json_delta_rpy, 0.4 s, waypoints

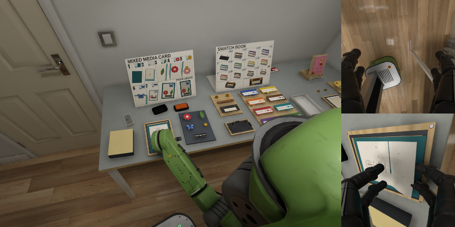R 484 -171 841, 44 -12 -89, -86 23 -46, 50, tips 18 -32 146, 18 35 144, -18 31 146, -18 -30 147. L 364 511 985, 8 3 -100, 93 -37 6, 126, tips 18 74 147, 18 -74 147, -18 -74 147, -18 74 147. Base. Head -27 51. Camera 100 -33 1583, 56 -29 -78, -45 -89 0

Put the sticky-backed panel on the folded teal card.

{"right": {"position": {"x": 5.5, "y": -1.9, "z": -4.5}, "rotation": {"roll": 3.5, "pitch": 13.8, "yaw": 0.0}, "grip": 0.55, "thumb": {"thumb_x": 0.0, "thumb_y": -2.9, "thumb_z": -0.1}, "index": {"index_x": 0.0, "index_y": 14.8, "index_z": 0.8}, "middle": {"middle_x": 0.0, "middle_y": 12.6, "middle_z": -1.0}, "ring": {"ring_x": 0.0, "ring_y": -4.3, "ring_z": -0.1}}, "left": {"position": {"x": -0.5, "y": 0.1, "z": 0.0}}, "base": {"forward": 0.1, "left": 0.0, "turn_left": 0.0}}
